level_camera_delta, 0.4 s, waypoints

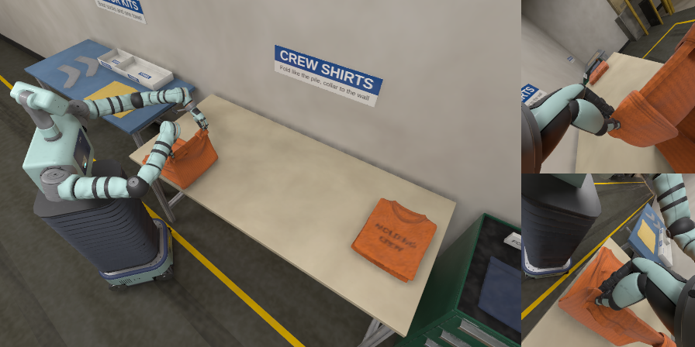R -479 1068 1010, 14 98 -12, -74 19 64, 3, tips 11 24 105, 18 39 104, 3 40 106. L -339 1069 1203, 16 98 -11, -80 19 57, 1, tips 12 -27 105, 18 -42 105, 3 -40 106. Base. Camera 1317, -2 77 64, 100 3 0

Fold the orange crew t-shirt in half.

R501501500500500501497t506536484i497480488m501487493 L501500499500500501499t504466483i497522488m502511493
